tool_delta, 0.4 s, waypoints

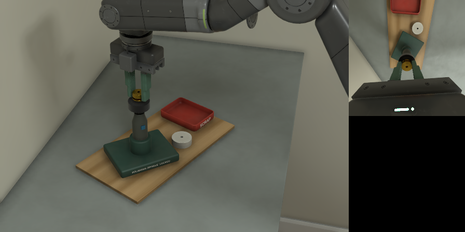R -79 639 1044, 0 100 0, 86 0 -51, 27. Camera 828, 0 56 83, 100 0 0

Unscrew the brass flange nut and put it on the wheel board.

R500500497499500387473
